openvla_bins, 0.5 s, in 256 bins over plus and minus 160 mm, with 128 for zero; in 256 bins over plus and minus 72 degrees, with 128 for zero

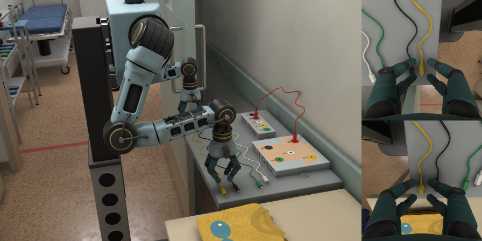R 133 174 1250, 5 90 42, 98 -13 16, 20, tips 18 -18 131, 19 18 131, -19 18 131, -19 -18 131. L 45 -13 1660, 5 90 42, -98 12 -15, 20, tips 18 18 131, 19 -18 131, -19 -18 131, -19 18 131. Base. Camera 750, -5 -90 -42

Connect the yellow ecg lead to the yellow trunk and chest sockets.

128 148 138 128 130 129 46 128 128 128 128 128 128 128 128 128 128 128 128 129 149 137 128 128 128 46 128 128 128 128 128 128 128 128 128 128 128 128 128 128 128
